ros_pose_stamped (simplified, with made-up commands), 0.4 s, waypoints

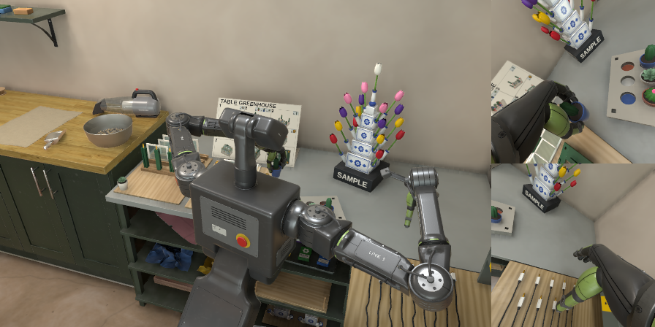R 333 -419 254, 0 0 -100, 100 0 0, 96, tips 15 -12 123, 21 106 124, 4 106 125, -13 107 122, -28 104 102. L 474 145 159, 0 0 -100, -96 30 0, 38, tips 15 -19 124, 24 -72 125, 6 -71 125, -11 -42 56, -22 -41 51. Base. Camera -782 -531 1065, 71 47 -53, 54 -84 -1
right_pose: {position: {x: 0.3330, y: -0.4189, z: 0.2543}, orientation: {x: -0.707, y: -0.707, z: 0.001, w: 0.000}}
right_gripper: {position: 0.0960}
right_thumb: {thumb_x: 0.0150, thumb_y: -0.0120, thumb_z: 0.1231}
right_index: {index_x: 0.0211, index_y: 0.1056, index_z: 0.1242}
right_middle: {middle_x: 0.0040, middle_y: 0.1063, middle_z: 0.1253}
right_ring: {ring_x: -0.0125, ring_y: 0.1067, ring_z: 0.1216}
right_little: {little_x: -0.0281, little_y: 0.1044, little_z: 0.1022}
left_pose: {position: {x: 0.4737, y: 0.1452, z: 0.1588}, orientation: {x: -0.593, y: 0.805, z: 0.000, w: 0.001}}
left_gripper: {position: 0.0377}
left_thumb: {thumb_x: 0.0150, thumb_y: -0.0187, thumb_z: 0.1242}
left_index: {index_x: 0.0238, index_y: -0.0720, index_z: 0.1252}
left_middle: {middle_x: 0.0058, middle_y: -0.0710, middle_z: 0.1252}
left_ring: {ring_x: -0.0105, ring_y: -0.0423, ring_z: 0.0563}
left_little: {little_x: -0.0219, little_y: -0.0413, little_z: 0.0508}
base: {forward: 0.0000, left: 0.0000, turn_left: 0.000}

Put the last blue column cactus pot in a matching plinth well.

right_pose: {position: {x: 0.3330, y: -0.4195, z: 0.2539}, orientation: {x: -0.707, y: -0.707, z: 0.001, w: 0.000}}
left_pose: {position: {x: 0.4519, y: 0.0374, z: 0.1197}, orientation: {x: -0.572, y: 0.820, z: -0.002, w: 0.003}}
left_gripper: {position: 0.0233}
left_thumb: {thumb_x: 0.0160, thumb_y: -0.0331, thumb_z: 0.1216}
left_index: {index_x: 0.0227, index_y: -0.0635, index_z: 0.1235}
left_middle: {middle_x: 0.0058, middle_y: -0.0636, middle_z: 0.1232}
left_ring: {ring_x: -0.0107, ring_y: -0.0425, ring_z: 0.0561}
left_little: {little_x: -0.0212, little_y: -0.0405, little_z: 0.0512}
base: {forward: -0.0001, left: 0.0001, turn_left: 0.000}
